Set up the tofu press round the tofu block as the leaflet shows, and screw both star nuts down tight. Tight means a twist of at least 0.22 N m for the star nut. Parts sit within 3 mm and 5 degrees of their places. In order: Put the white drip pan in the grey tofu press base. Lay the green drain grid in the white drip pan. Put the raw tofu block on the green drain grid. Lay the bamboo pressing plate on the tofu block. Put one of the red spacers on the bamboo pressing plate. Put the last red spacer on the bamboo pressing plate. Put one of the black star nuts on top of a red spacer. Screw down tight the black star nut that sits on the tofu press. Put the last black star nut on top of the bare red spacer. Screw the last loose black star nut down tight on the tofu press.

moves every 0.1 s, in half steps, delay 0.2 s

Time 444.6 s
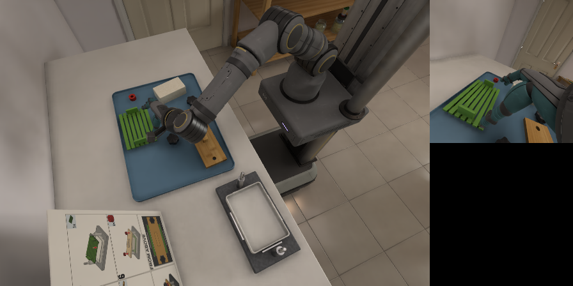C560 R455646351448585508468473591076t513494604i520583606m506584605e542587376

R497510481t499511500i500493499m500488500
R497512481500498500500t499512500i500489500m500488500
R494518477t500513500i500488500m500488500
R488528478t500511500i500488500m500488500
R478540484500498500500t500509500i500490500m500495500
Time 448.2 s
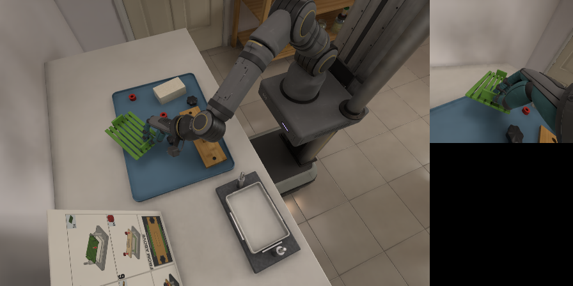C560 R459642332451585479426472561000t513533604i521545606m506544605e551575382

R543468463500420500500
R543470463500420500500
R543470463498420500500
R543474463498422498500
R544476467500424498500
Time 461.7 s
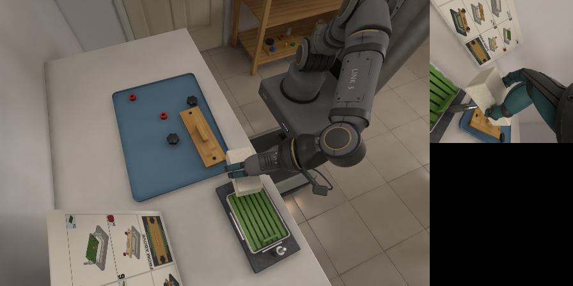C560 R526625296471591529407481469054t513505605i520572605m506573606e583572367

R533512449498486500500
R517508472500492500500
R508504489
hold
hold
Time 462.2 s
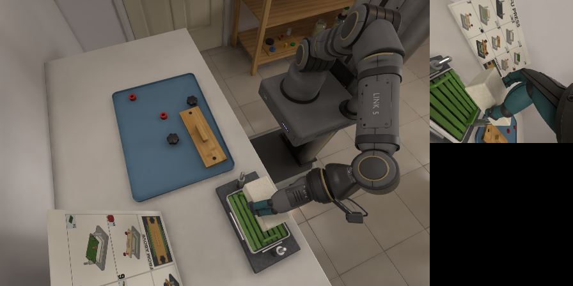C560 R533628284469591526411481460054t513505605i520572605m506573606e585577362

hold
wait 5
R498516502499500496500
R496536501499498494500
R496560501
R496574501499498496500
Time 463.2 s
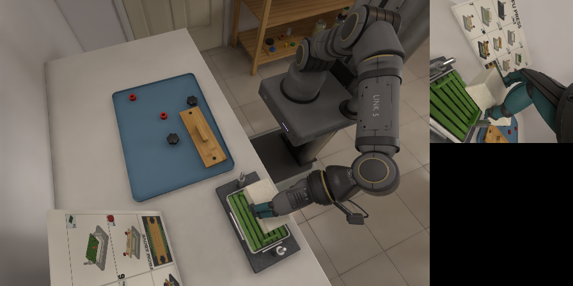C560 R533632284470592525411483459054t513505605i520572605m506573606e584577362

R498580502
R499578504
R499562504
R500544502t499508500i500496500m499496499
R498524502t500503500i500499500m500499500
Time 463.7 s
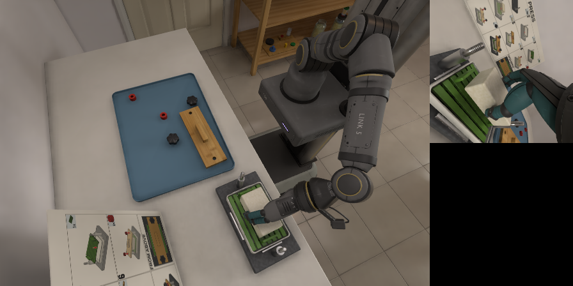C560 R532648284472593524411484458054t513505605i520572605m506573606e585580358

R498510502t500499500i500501500m500501500
R498502502t500499500i500502500m500502500
Rt500498500i500502500m500502500
Rt500498500i500503500m500503500
Rt500494500i500507500m500506500
Rt500495500
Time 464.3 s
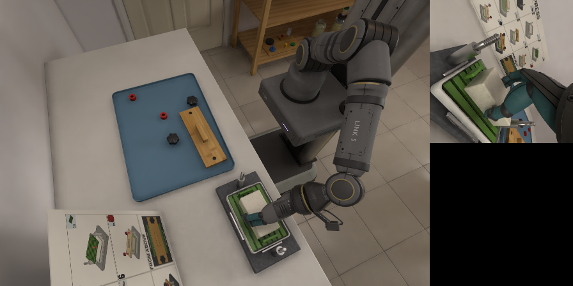C560 R532651284472593524411483458061t513502605i520575606m506576606e585581357

Rt500497500
R500496502
R500478502
R497454504500502500500t500496500i500504500m500504500
R489432516500508500500t500493499i500507499m500508500
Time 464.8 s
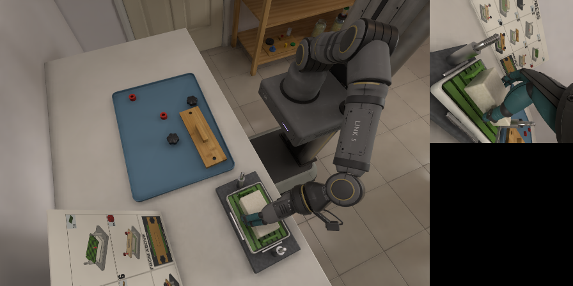C560 R532650284472593524411483458070t513498605i520581606m506580606e585581358

R476420534500520498500
R450424569501544496500
R426434601501568494500
R412454623499586492500
R407472632499596492500
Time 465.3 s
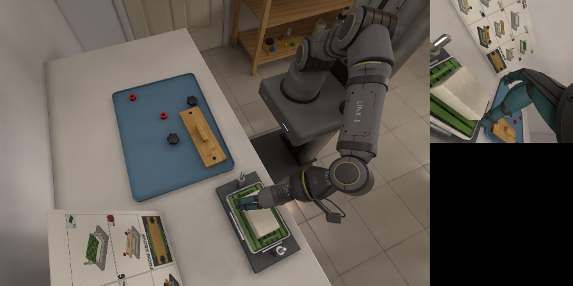C560 R525634294479593530403485480080t513491604i520587605m506588606e582577362

R404490636499602492500
R404506638497602491500
R403522640495602493500
R405536640495598493500
R413548631495588495500
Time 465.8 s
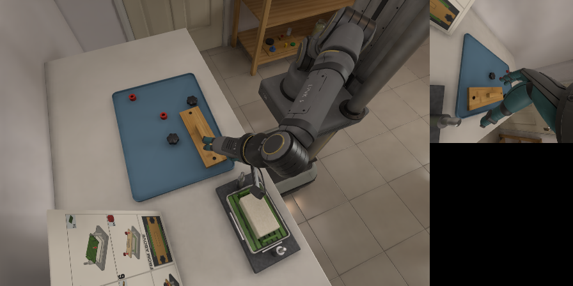C560 R506633324510594531415492552080t513491604i520587605m506588606e570579361

R421558618495576495500
R440556591496556497500
R457548564498538500500
R478528535
R491512517500508500500
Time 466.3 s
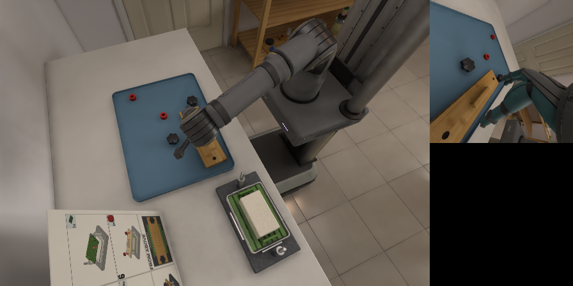C560 R491644347527595518454496589080t513491604i520587605m506588606e555587362

hold
hold
hold
R503518505
R509540510
R514560513
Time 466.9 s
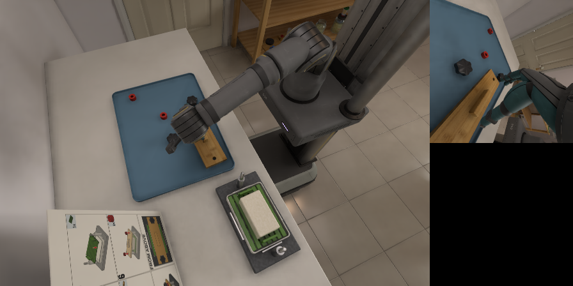C560 R490646349527595517457496590080t513491604i520587605m506588606e554587362

R516564515500502502500
R514554513
R510536510t500505501i500495501m500498500
R507520505498500500500t500511501i500489501m500492500
R504510503t500512501i500491501m500489500
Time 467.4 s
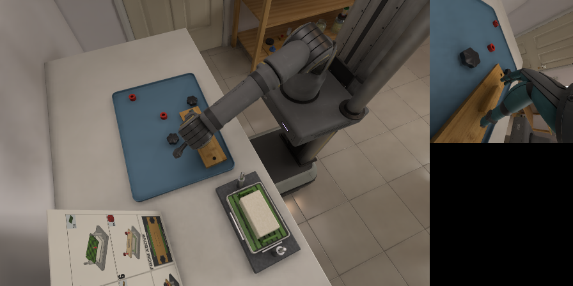C560 R493659351527595517458496591080t513492604i520587605m506588606e556587361

R500504502t500504500m500489500
Rt500497500i500501500m500496500
Rt500504500i500498500m500500499
Rt500515501i500494501m500496500
Rt501523500i499490501m500491500
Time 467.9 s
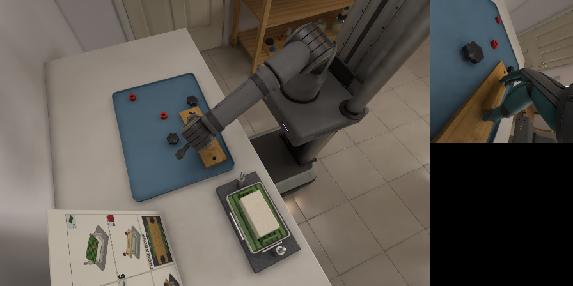C560 R493660352527595516458497591069t513497605i520579606m506579606e556587361

Rt501522500i499489501m499488500
Rt501522499i499488500m499488499
R500496502
R500478500500498500500m500489499
R503454496500494500500
R509432485500478500500
R517422470500458500500
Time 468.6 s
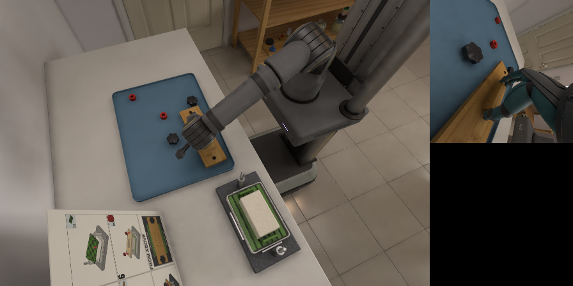C560 R493657351527595516457497590064t513501605i520578606m505578605e556586362

R525426458500440500500
R530434452500428500500
R530446452500424500500
R530452452500422500500
R531458450500422500500
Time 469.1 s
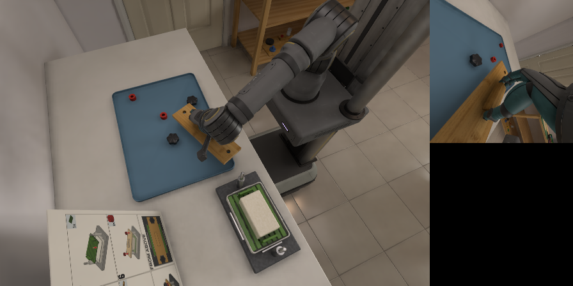C560 R499641342516595527419497558064t513501605i520578605m505578605e567575368

R533462451500422500500
R533466451500424500500
R532468453500424500500
R530470452500424500500
R532472453500422500500
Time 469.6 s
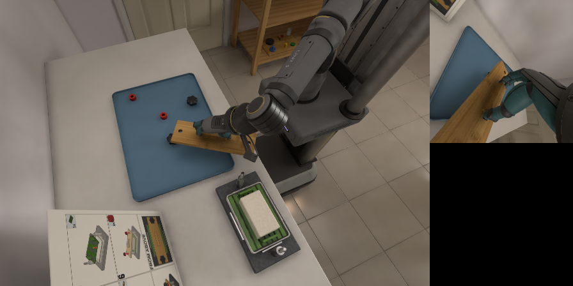C560 R506633331497595532400497502064t513501605i520578605m505578605e576567379

R530474452500422500500
R533476451498422500500
R533478451498424500500
R533480451498424500500t499522499
R533482451500424500500
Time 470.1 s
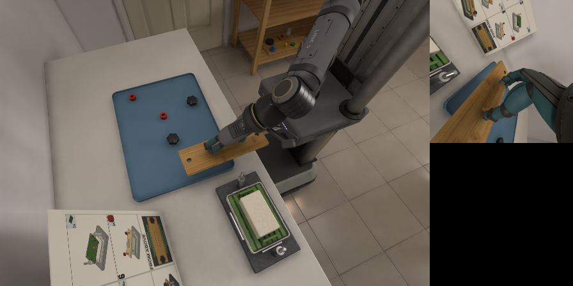C560 R513628319480595525416496445064t513501605i520578605m505578605e579563390

R533484449500422500500
R533486447500422500500
R534488445498422500500
R534492443498422498500
R534494441498422498500
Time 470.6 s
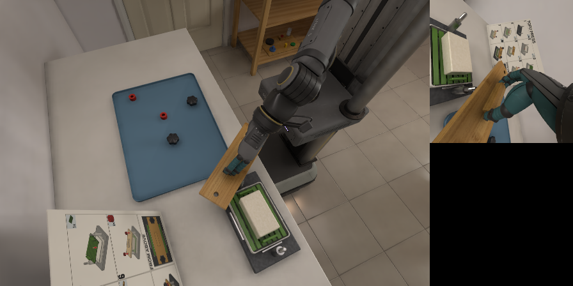C560 R519626308470595511457497410064t512501605i520578605m505578605e580562394

R537498437498422500500
R538502433498424500500
R538506433498428500500t502522499
R537510437498434498500
R531510446498446498500
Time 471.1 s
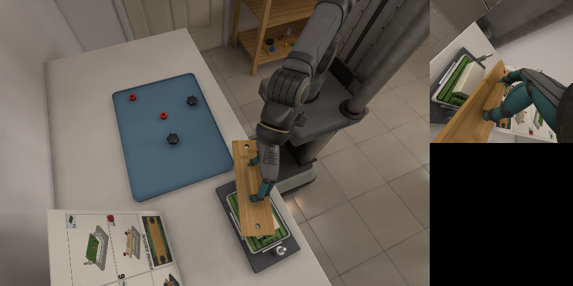C560 R528626292469594491519497402064t512501605i520578605m505578605e576564388

R525510460500460498500
R514506478500478498500
R506502491
hold
hold
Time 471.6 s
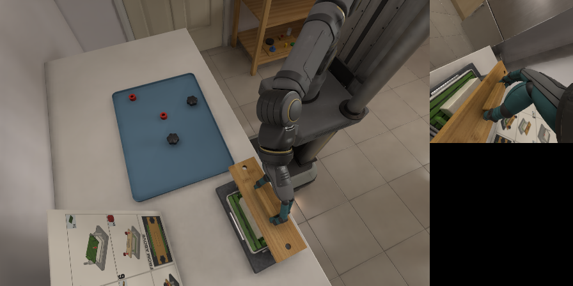C560 R533628285472595485541497409064t513501605i520578605m505578605e571567381

R500500502498500500500
hold
hold
hold
hold
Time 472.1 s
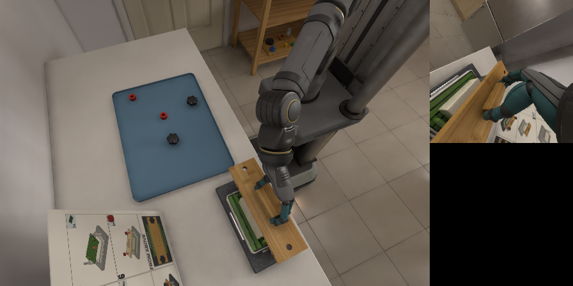C560 R533628285472595484541496409064t513501605i520578605m505578605e571567381

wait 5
R498502502
R496506501500500502500
R496510501
R498510502
R498510502
R498510502
R498512502
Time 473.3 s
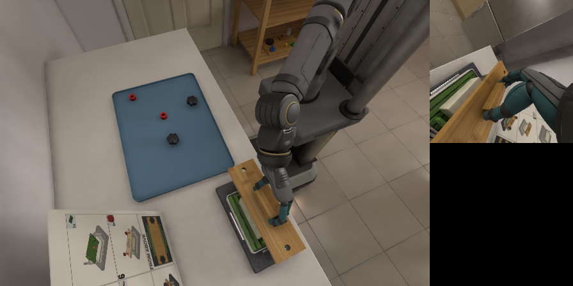C560 R532630285471594484541496409064t513501605i520578605m505578605e571567381

R500512502
R500512502
R500510502
R500510502
R500510502
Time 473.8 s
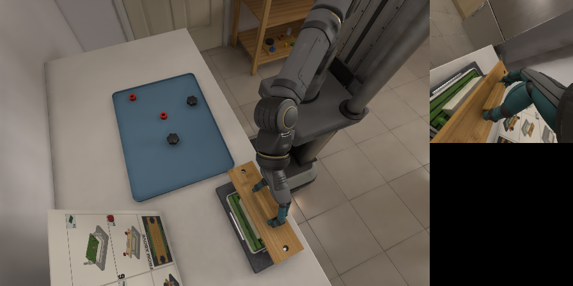C560 R532633285472594484541496409064t513501605i520578605m505578605e570567380

R498512502
R498512502
R498512502
R500512502
R500512502
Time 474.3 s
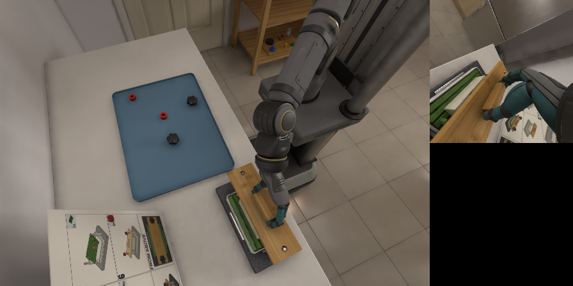C560 R532636285471594484541497409064t513501605i520578605m505578605e569568380

R500510502
R500510502
R500510502
R499512504
R497512504t500518500i500491500m500491499
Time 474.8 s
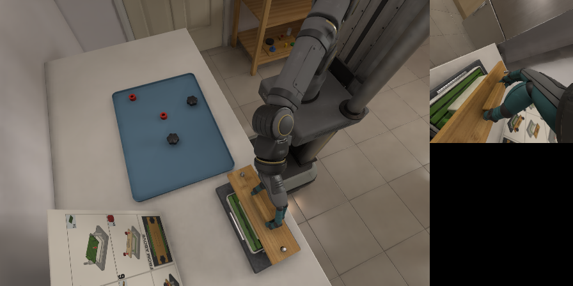C560 R533639285472594484541497409064t513501605i520578605m505578605e569568379

R498510502t500507500i500497500m500497500
R498506502t500499500i500501500m500501500
Rt500499500m500501500
Rt500498500i500502500m500502500
Rt500498500i500502500m500502500
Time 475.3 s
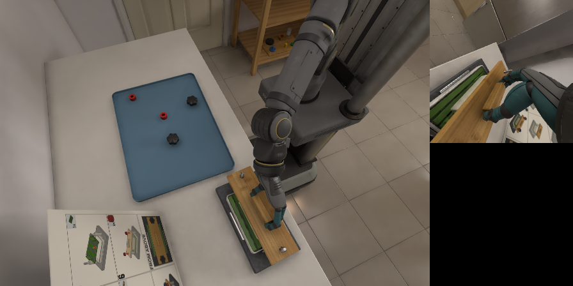C560 R532641285472594484541496409070t513498604i520580605m506580605e568569379

Rt500495500i500505500m500505500
Rt500493499i500507500m500508500
Rt500494499i500506499
hold
hold
Ri500501500
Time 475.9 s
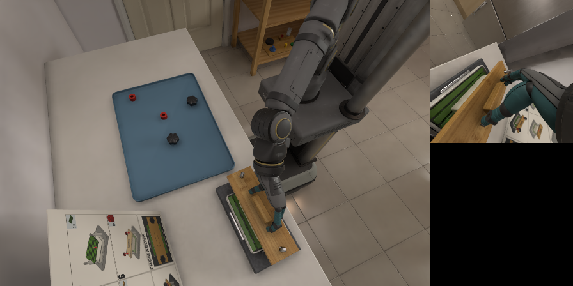C560 R532641285472594484541496409080t513490603i520588604m506588605e568569379

hold
hold
R500478502
R495456507t500507501i500496501m500497500
R479444529500506502500t500512501i500490501m500492500
R458448558500514500500t500515501i500487501m500488500
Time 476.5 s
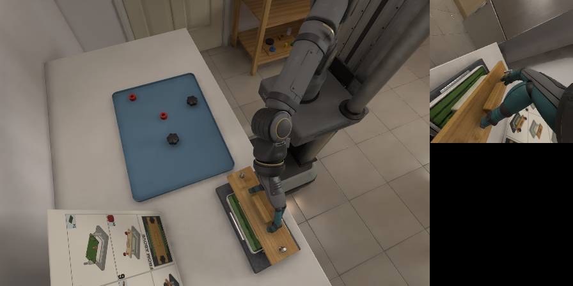C560 R532640285472594484541496409080t513490603i520588605m506589605e569568380

R432464590502528500500t500512500i500489500m500488500
R412480613502542500500t500512500i500490500m500488500
R402496625502556500500t500506500i500490500m500488500
R397504631502564500500t500504500i500499500m499500500
R393510628502566500500t500509499i500500499m500499499
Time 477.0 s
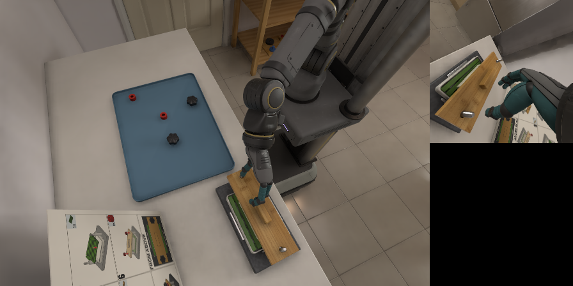C560 R518631304468594491518497402047t513510605i520570606m506570605e573564391

R391514626502568500500t500501500i500498500m500497500
R388520623502568500500t500503500i500498500m500496500
R387524619502566500500t501510498i499492499m500492499
R381528616502562500500t500499500i500497500m500498500
R379530613502558500500t500506499i500496499m500496499
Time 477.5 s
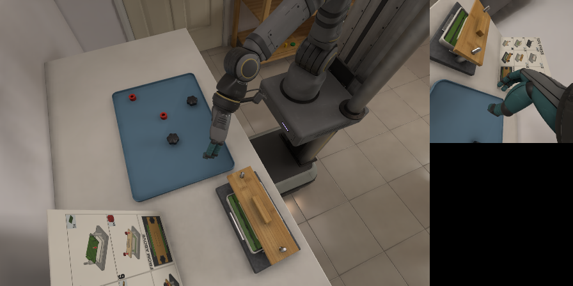C560 R496634330468594507472498404040t513514604i520568606m505567605e575562396

R376532611502552500500t500494501i500501501m500501501e451518467
R374532608502548500500i500501500
R371534604502542500500
R371534604502538500500
R370534606502532500500
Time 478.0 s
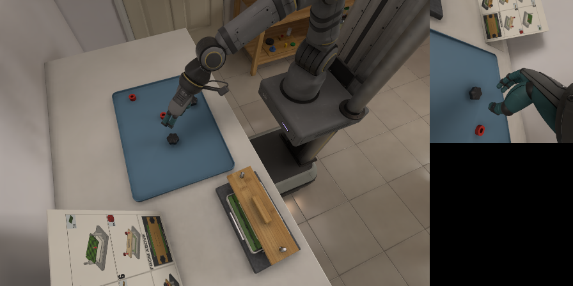C560 R470641355474595520436499423037t513515604i520565605m505565605e563567390

R373532604502526500500
R379528603502520500500
R390522597500514502500
R413516581500508502500
R437512560500504502500
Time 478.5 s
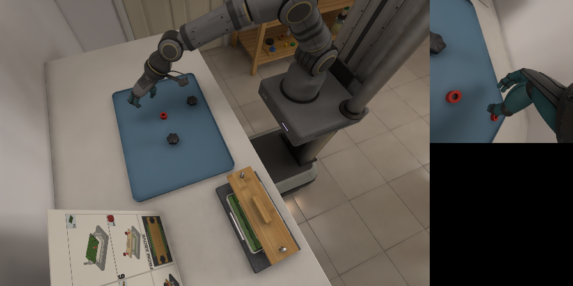C560 R443647378481594527421501439038t513514605i520565605m505565606e543579389

R464506532
R484502513
hold
hold
hold
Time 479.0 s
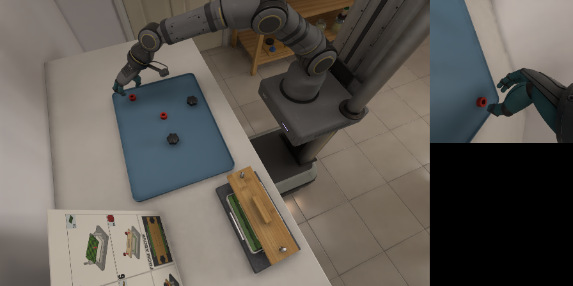C560 R432649388481594527419500442038t513514605i520565605m505565606e536584393

hold
hold
R500500498
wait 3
R495520507
R490540512
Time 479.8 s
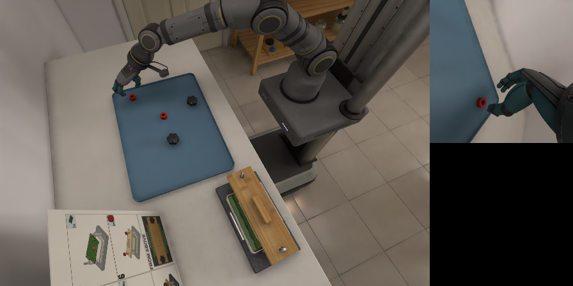C560 R432649387480594527419500441038t513514605i520565605m505565606e537584392

R485560518
R484564520
R487554518
R492536513t500503500i500498500m500497500
R497520508t500509500i500492500m500491500
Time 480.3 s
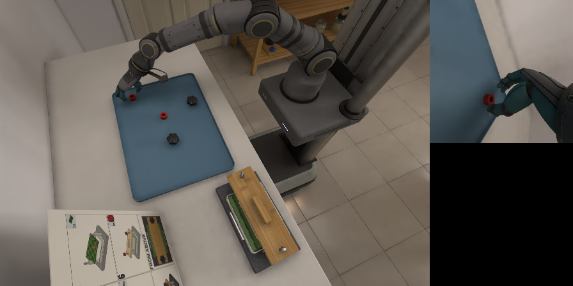C560 R429661391481594527419500441038t513514605i520565605m505565606e532590395

R497510504t500512500i500488500m500487500
Rt500511500i500488500
R500502500t500504499i500499500m500498499
Rt500507498i500499499m500497498
Rt501511496i499497498m500496497
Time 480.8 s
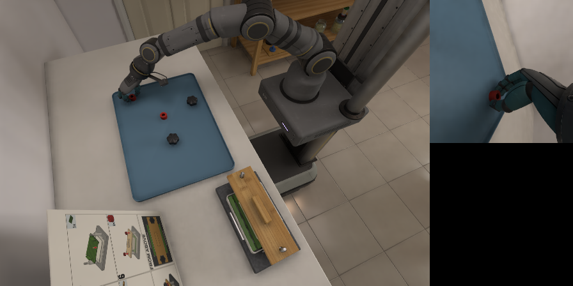C560 R429663392480594527419500441019t513523605i520555606m505554606e531591396

Rt501510497
Ri499495499m500494498
hold
R500496500
R503478496
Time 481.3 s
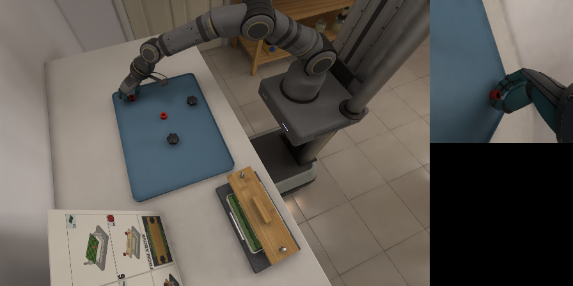C560 R429663392480594527419500441017t513525604i520555605m506554605e531591396

R510456490
R530440467500496500500
R553436440500490500500
R575440415500482500500
R588448401500476500500
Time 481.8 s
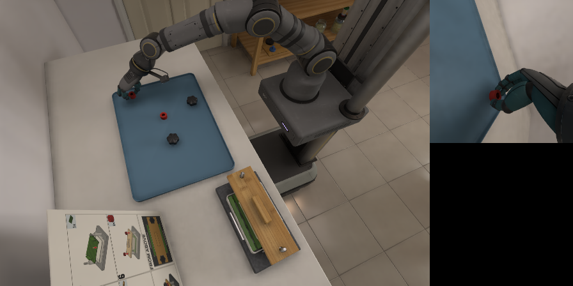C560 R435653385479594526421500438017t513525604i520555605m506554605e536584393

R595456394500472498500
R598462391500468498500
R600466391500464498500e566458491
R600470391500462500500
R598472389500460498500
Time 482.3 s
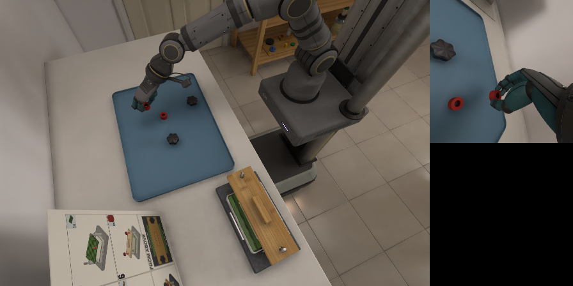C560 R456644361473594521437500422017t513525604i520555605m506554605e552572391

R598476391500460498500
R598476391500458498500
R600478391500458498500
R600478391500460498500
R598480389498460500500
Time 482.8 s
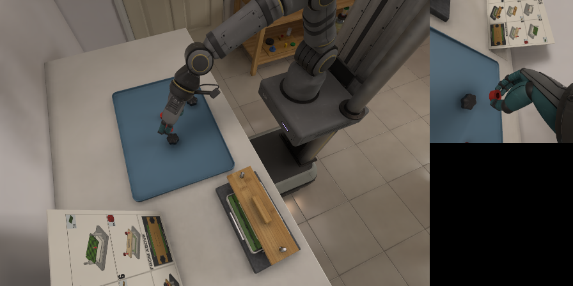C560 R475639339469594513462500408017t513525604i520555605m506554605e563566391

R598482391498460500500
R598482391498460500500
R598484391500460498500
R598484389500460498500t500509498m499496499
R598488391500462498500
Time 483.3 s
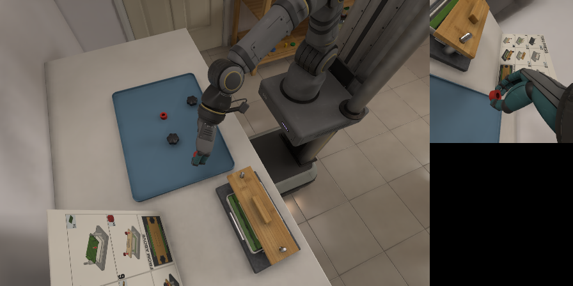C560 R497635314466594503491500400017t513525604i520555605m506554605e567565389

R598486391498464500500
R598488391498464500500
R598488389498466500500
R598492389500468500500
R598492391500470500500
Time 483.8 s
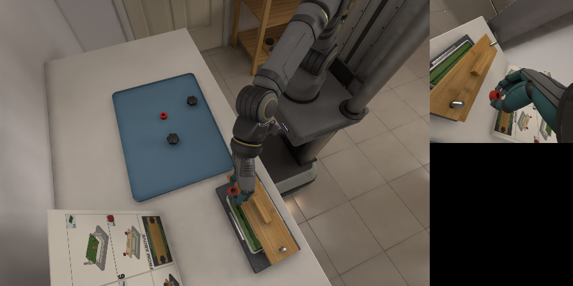C560 R522632286468594493522500402017t513525604i520555605m505554605e567568381

R590494398498474500500e506532438
R582494409498476500500
R565498428498482500500
R547498447498488500500
R525498472498494500500
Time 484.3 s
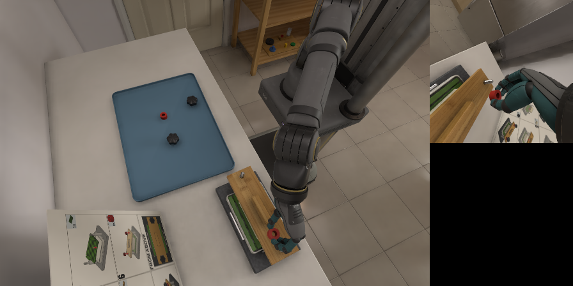C560 R539632266469594488539501408017t513525604i520555605m505554605e568575368

hold
hold
hold
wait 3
R497498504
hold
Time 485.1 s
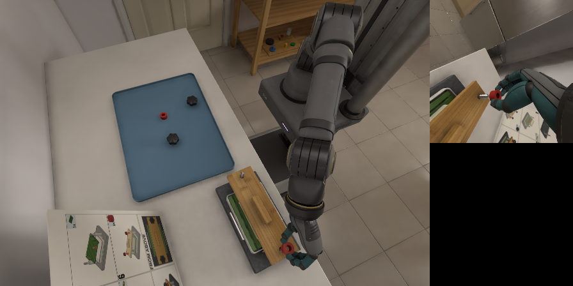C560 R543631262470594486541500409017t513525604i520555605m505554605e568577365

hold
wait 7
R498502502501500494500
R498508502502500490500
R498512502502500488500
R498512502501500492500
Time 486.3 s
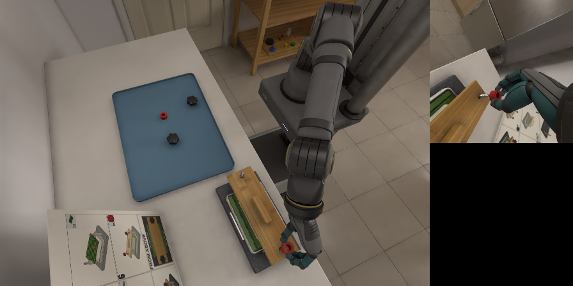C560 R542632263473595487541499409017t513525604i520555605m505554605e567577365

R500512502501500494500
R498512502
R498512502
R498512502
R500512502
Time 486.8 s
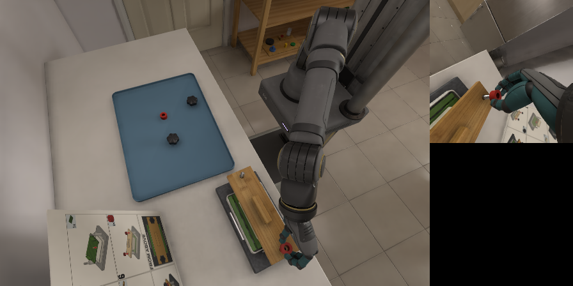C560 R542635262476596488541499409017t513525604i520555605m505554605e566579364

R500512502
R500512502
R500512502
R498512502
R498512502t499508498i499494499
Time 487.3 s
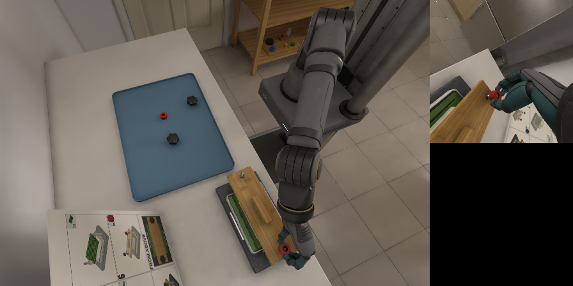C560 R543638263476596488541499409017t513525604i520555605m505554605e565579364

R498512502
R500512502t499507499i500496499m501496499
R500510502t500503499i500499499m500499499
Rt501500500i500501500m500501500
R498504502t501499500i500502500
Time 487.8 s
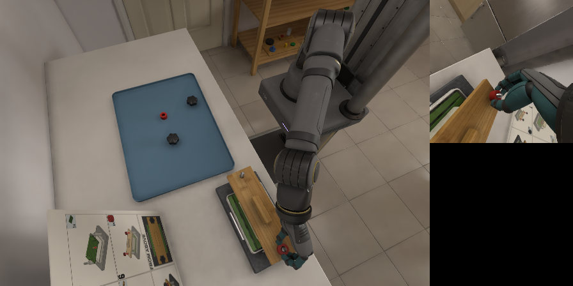C560 R543641263476596488541498409018t512524604i520555605m505554605e565579364

Rt501498500i500502500m500502500
Rt501498500i500503500m500502500
Rt500495500i500505500m500506500
R500498502t500494500i500505500m500506500
hold
